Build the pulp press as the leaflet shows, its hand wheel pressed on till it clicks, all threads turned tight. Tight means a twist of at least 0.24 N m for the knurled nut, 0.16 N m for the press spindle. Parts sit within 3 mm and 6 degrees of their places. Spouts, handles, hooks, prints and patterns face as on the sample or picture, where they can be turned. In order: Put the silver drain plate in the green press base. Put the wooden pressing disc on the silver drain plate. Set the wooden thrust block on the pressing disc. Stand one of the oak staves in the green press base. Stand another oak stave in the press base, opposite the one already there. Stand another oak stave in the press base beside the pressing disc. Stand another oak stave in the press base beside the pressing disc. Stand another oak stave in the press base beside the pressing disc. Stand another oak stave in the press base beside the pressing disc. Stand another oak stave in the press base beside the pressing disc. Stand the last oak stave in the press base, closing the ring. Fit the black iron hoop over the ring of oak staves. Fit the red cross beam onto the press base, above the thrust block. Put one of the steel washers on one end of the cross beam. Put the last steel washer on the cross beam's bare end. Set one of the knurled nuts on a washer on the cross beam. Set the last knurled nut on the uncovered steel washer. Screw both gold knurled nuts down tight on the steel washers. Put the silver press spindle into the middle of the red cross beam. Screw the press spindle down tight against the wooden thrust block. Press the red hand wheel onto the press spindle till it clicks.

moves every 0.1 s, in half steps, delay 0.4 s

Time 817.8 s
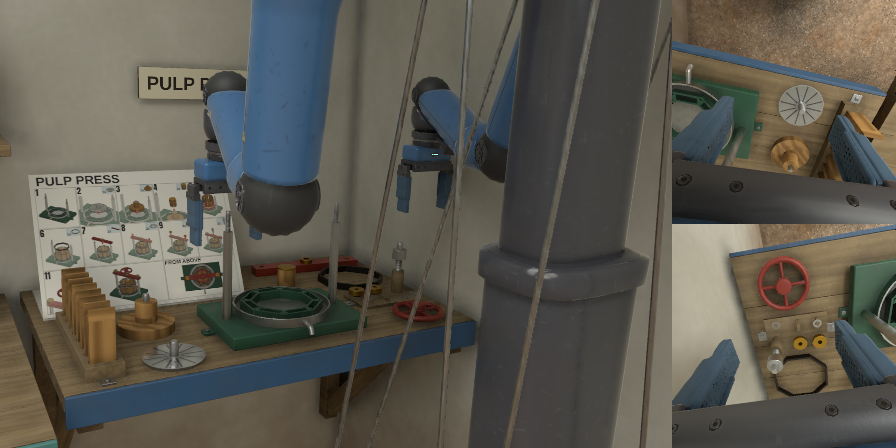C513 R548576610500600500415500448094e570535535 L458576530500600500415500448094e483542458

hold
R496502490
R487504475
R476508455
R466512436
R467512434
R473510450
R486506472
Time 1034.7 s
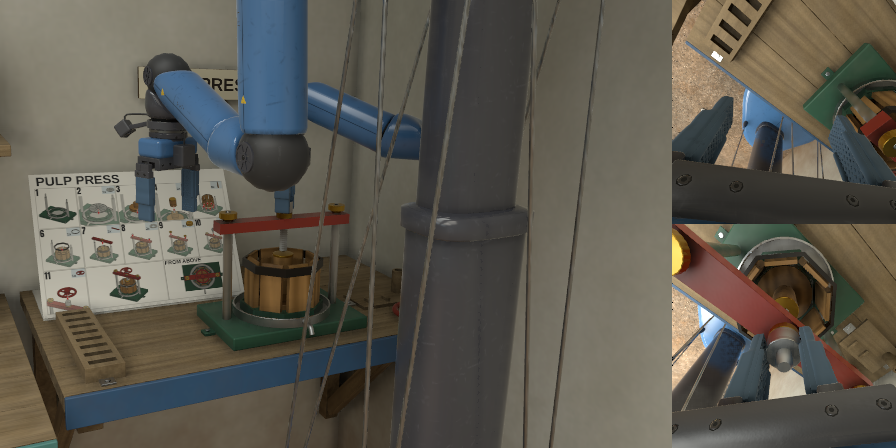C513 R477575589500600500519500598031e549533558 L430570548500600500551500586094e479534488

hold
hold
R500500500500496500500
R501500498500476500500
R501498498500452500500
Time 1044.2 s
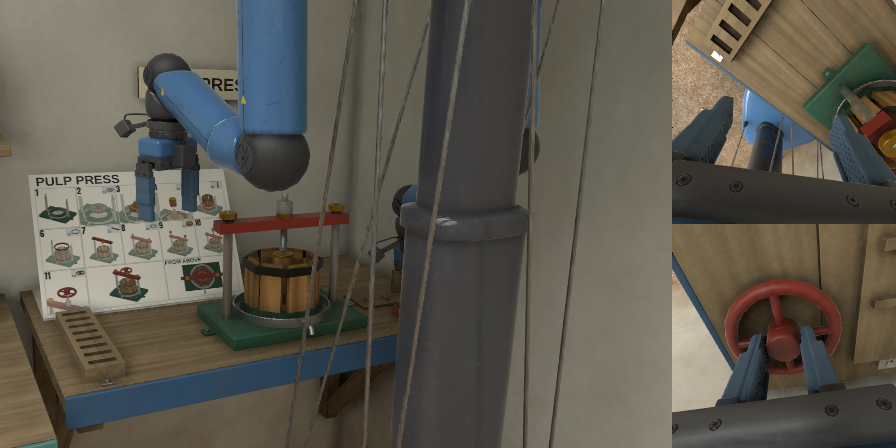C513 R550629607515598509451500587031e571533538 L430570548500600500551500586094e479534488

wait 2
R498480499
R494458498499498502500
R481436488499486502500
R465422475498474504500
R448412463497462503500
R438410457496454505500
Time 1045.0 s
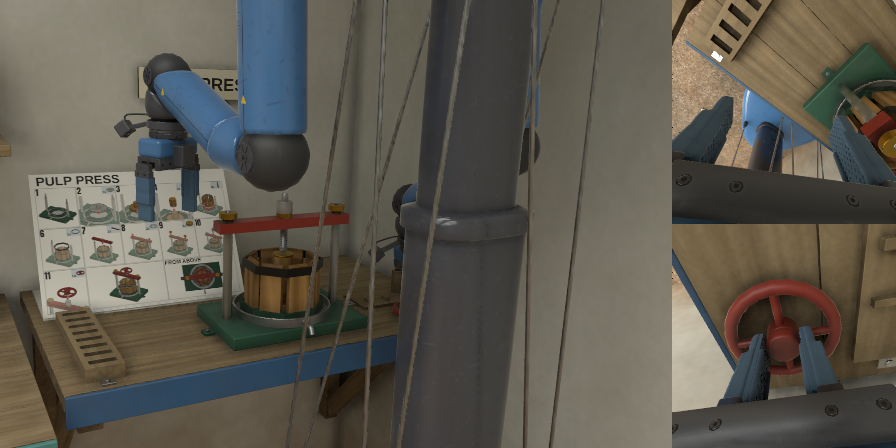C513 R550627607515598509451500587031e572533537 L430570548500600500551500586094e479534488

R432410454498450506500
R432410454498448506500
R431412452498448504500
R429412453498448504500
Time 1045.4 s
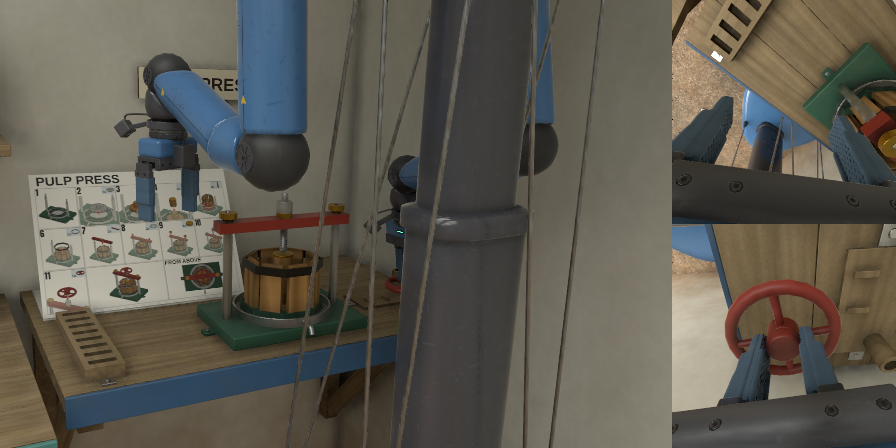C513 R543611602512599510436500577031e578531532 L430570548500600500551500586094e479534488

R427412456501446503500
R422412463503446503500
R417412476503448503500
R411416491503446503500
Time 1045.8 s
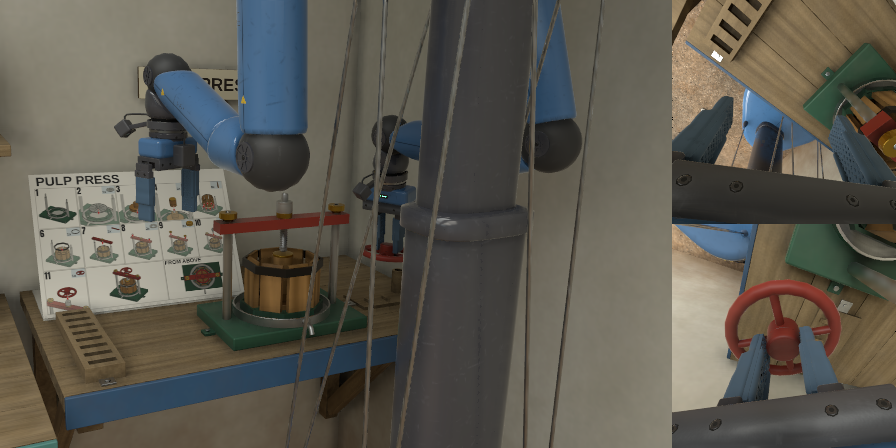C513 R528591592504599512412498547031e587530533 L430570548500600500551500586094e479534488

R402426506504444502500
R395440519505446498500
R394462525506450496500
R401482524504454495500
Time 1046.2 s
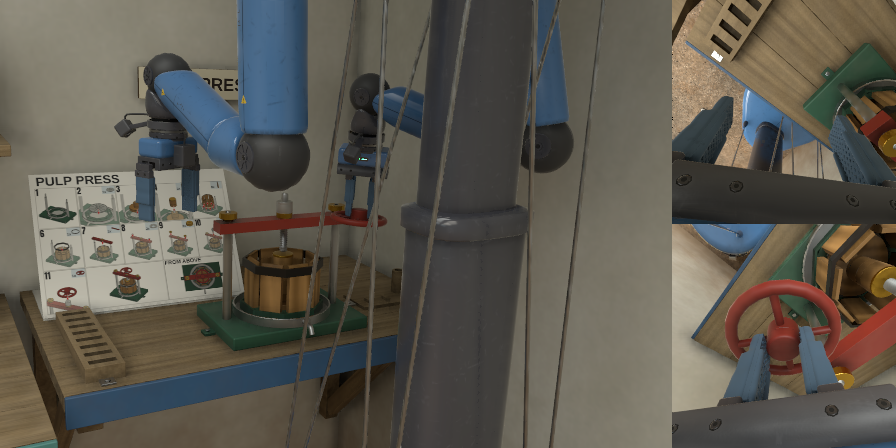C513 R512572584497599514400495509031e584532543 L430570548500600500551500586094e479534488

R422496519503464497500
R452502512503478499500
R478502506501490498500
hold
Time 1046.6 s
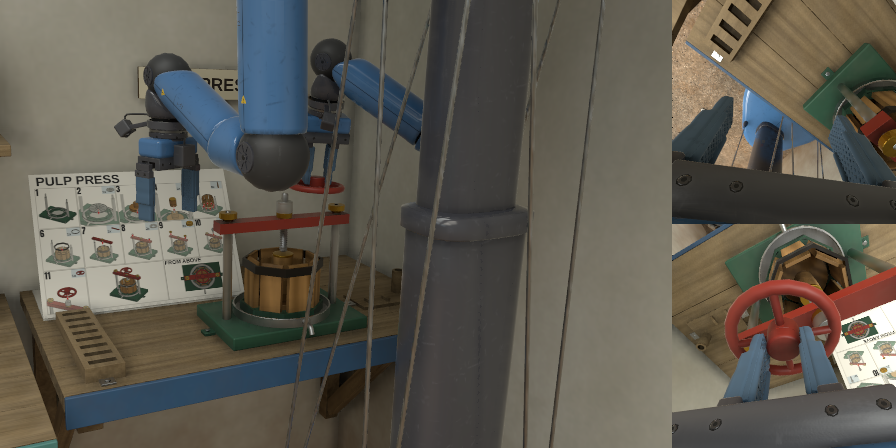C513 R490559587492598515405497468031e563535553 L430570548500600500551500586094e479534488

hold
hold
hold
hold
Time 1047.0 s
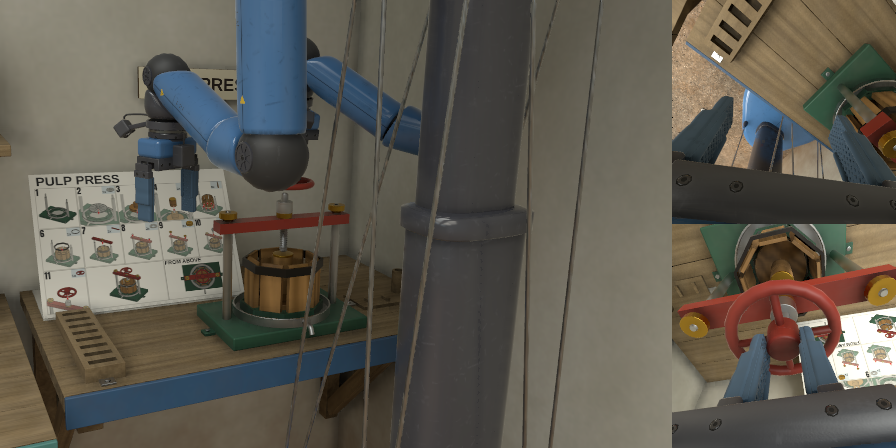C513 R477559590492599515413500451031e552534557 L430570548500600500551500586094e479534488

hold
R501498498
hold
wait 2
R498508499
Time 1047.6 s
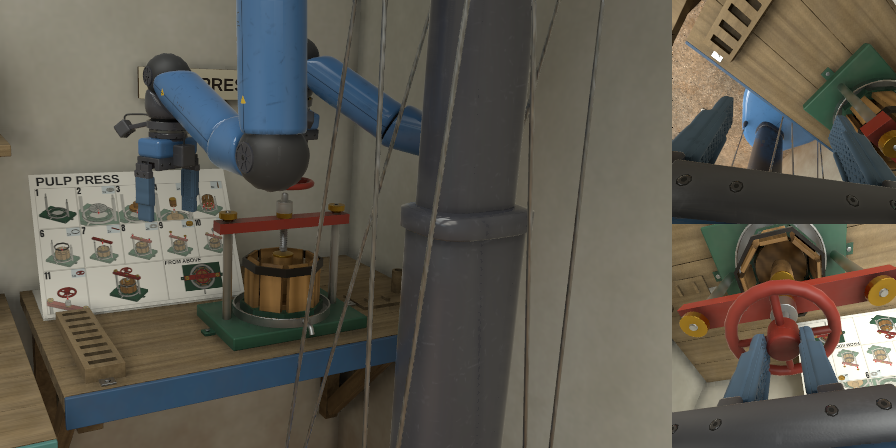C513 R478559590492599515413500451031e552533557 L430570548500600500551500586094e479534488

R498516499
R499520497
R499520497
R500518500
R500516500
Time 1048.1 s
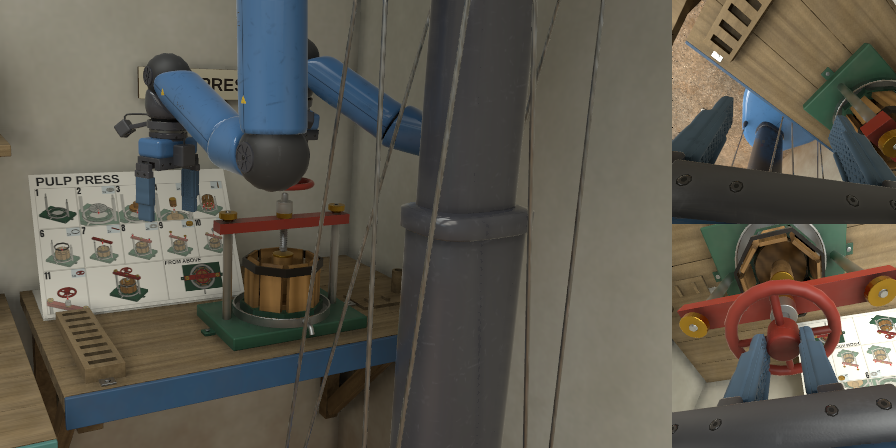C513 R477560590492599515413500451031e552534557 L430570548500600500551500586094e479534488

hold
hold
hold
R500510500
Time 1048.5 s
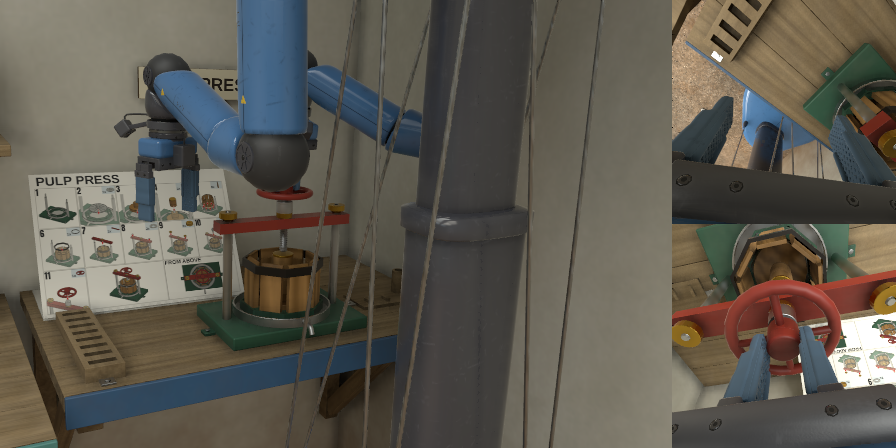C513 R477565590492599515413500451031e553534556 L430570548500600500551500586094e479534488

R500516500
R502524501
R502532501
R502538501498500499500
R500540500
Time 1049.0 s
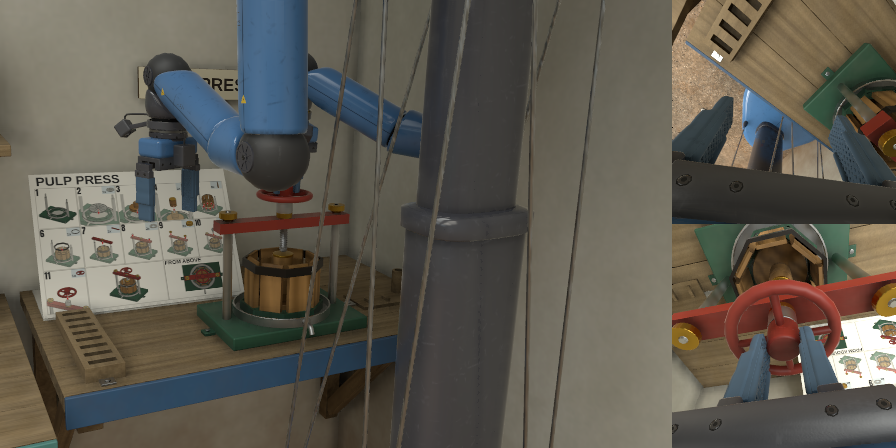C513 R477565589492598515413500451031e553534556 L430570548500600500551500586094e479534488

hold
hold
hold
R500542500
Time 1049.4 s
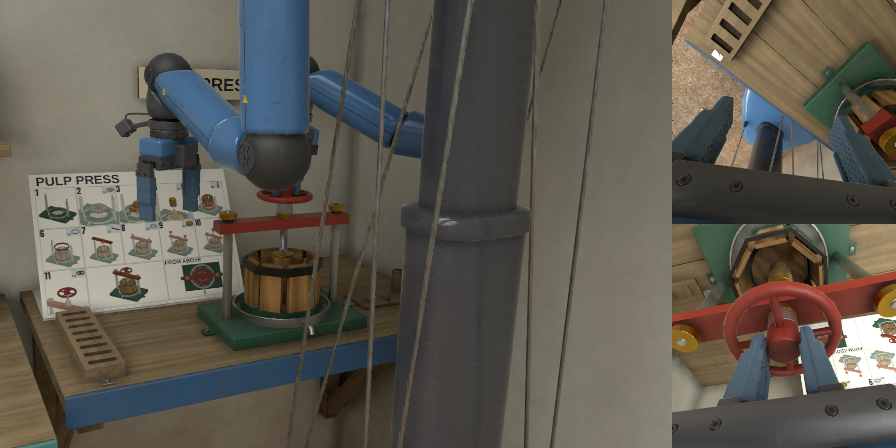C513 R477566589490598517413500451031e554534556 L431570547500600500551500586094e479534488

R500546500
R496502505500500500500 L496502505
hold
hold
hold
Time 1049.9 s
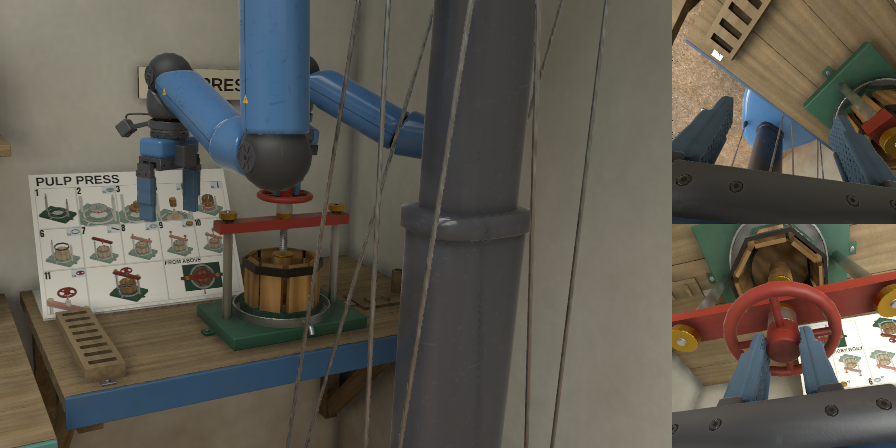C513 R477566589490598517413500451031e554534556 L431570547499600500551500586094e479534488

hold
R494500504500500500500
R496498505498500499500 L497502501
hold
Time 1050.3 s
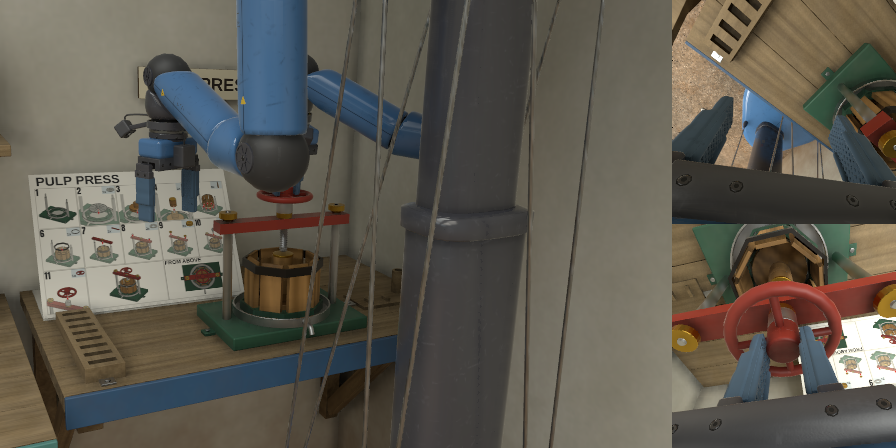C513 R477566589491598516413500451031e554534556 L430570548500600500551500586094e479534488

hold
hold
R496498505502500501515
hold
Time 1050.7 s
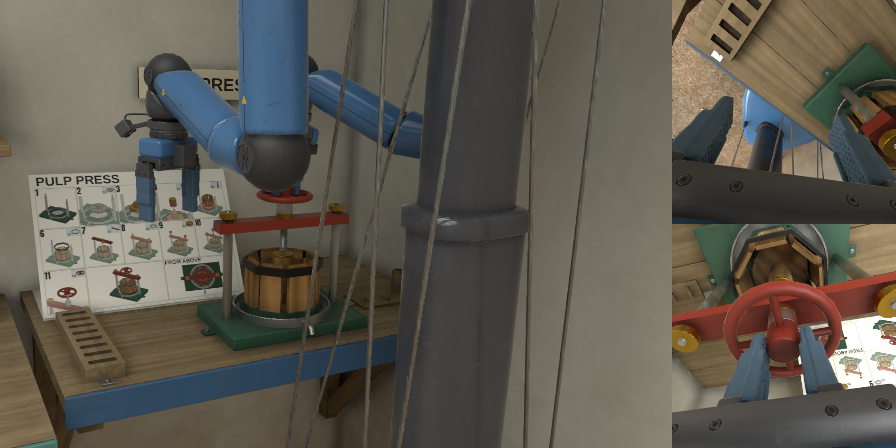C513 R477566589491598515413500451031e554534556 L430570547500600500551500586094e479534488

hold
hold
hold
hold
R500496500
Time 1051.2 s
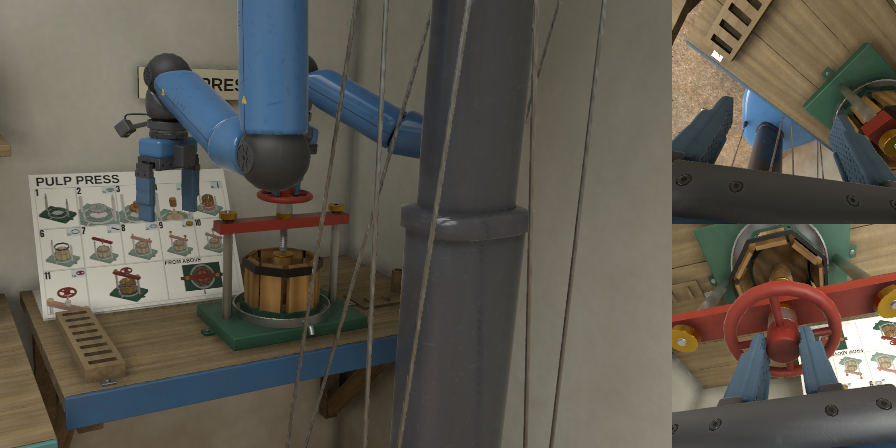C513 R477566589492599515413500451031e554534556 L430570547500600500551500586094e479534488

R501482498
R501464503
R502460520
R503466545499500502540
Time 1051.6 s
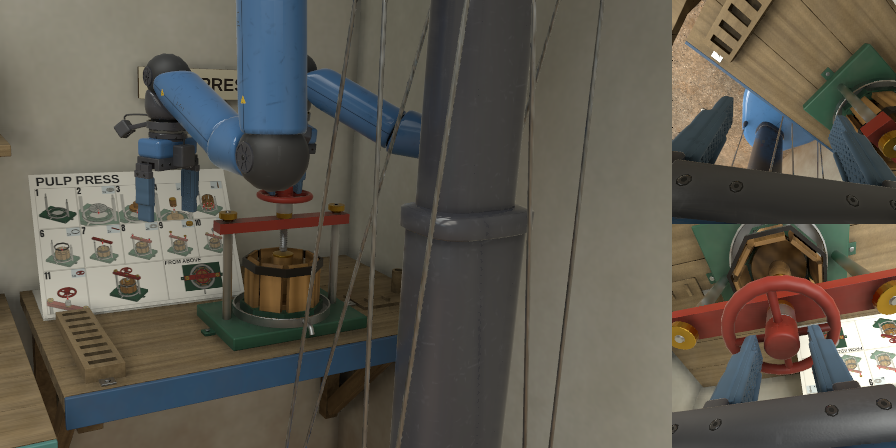C513 R476566590491598516413500451046e553534556 L430571548500600500551500586094e479534488

R514480575499500502540
R525490600500500500540
R529496607501500498540
R528500603501500498540
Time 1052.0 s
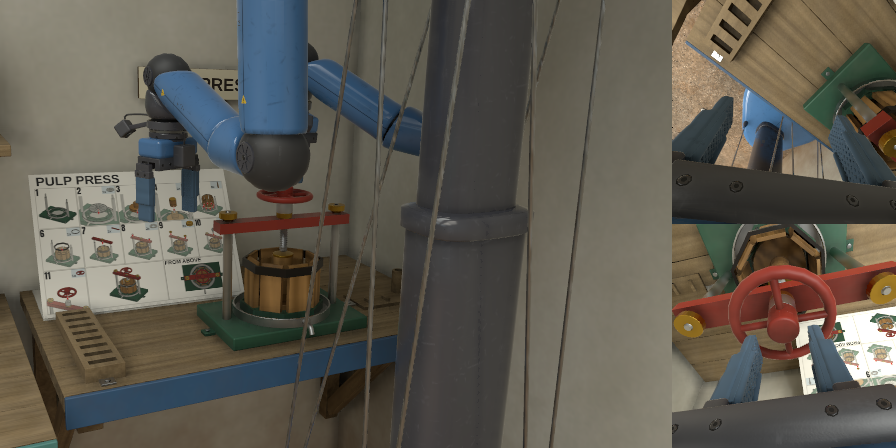C513 R477560592491598516413500451046e551533557 L430570547500600500551500586094e479534488

R522502581501500498537
R514502554
R507500525
hold
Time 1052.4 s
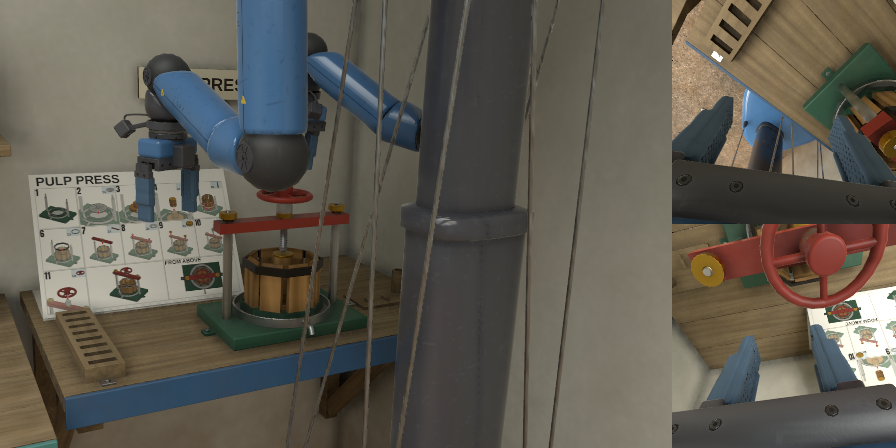C513 R481557611491598515413499451057e548532563 L430570548500600500551500586094e479534488

R500498500502500501500
hold
hold
hold
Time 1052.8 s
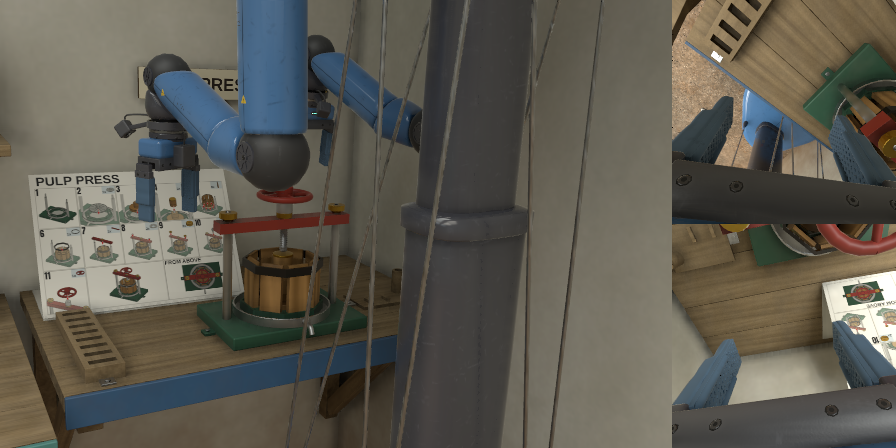C513 R485557624491598515413500451094e546531568 L430571548500600500551500586094e479534488

hold
hold
hold
hold
hold
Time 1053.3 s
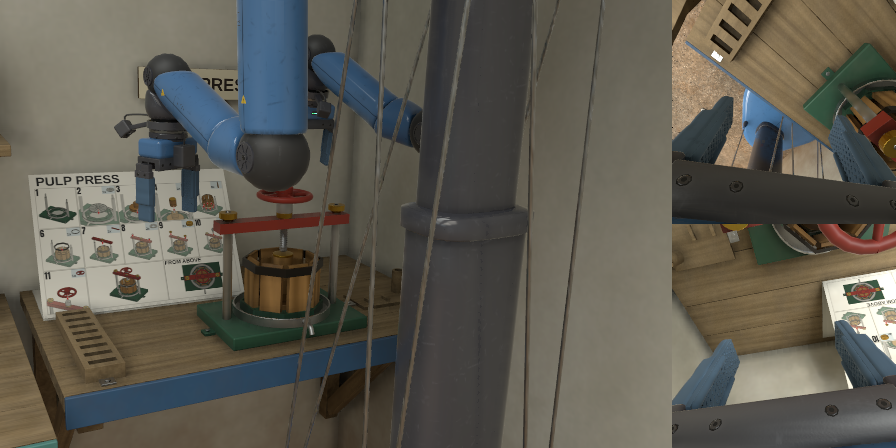C513 R485557624491598516413500451094e546531568 L430570548500600500551500586094e479534488

hold
hold
hold
hold
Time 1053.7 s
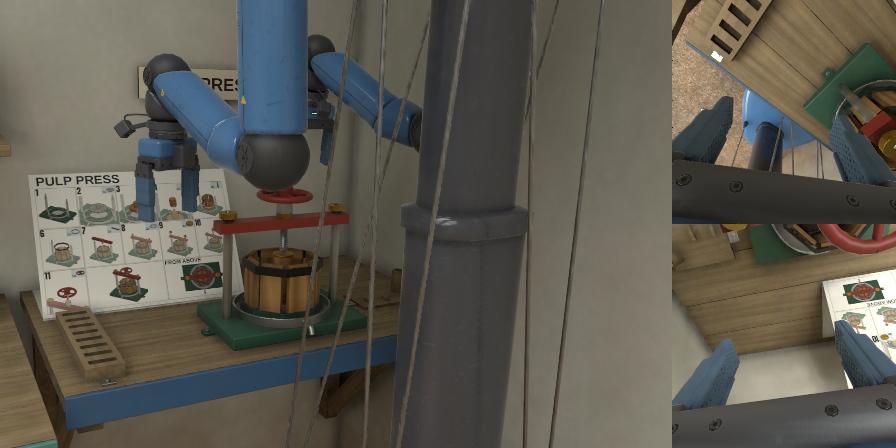C513 R485557624491598516413500451094e546531568 L430570548500600500551500586094e479534488

hold
hold
hold
hold
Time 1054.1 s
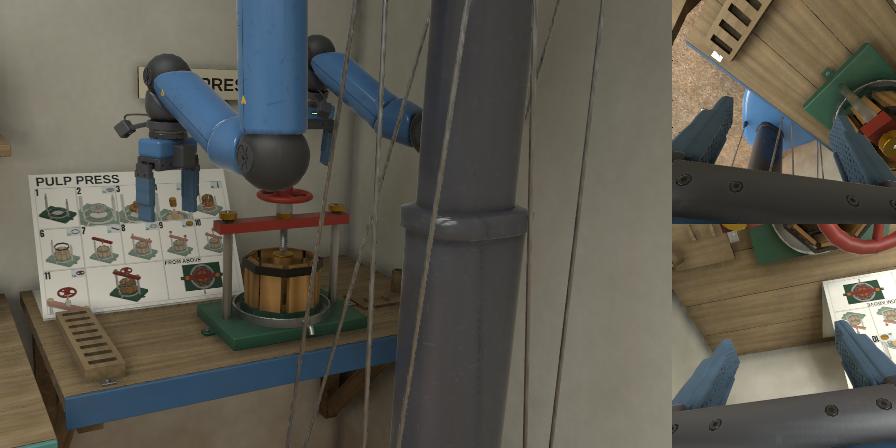C513 R485557624491598516413500451094e546531568 L430570548500600500551500586094e479534488

done
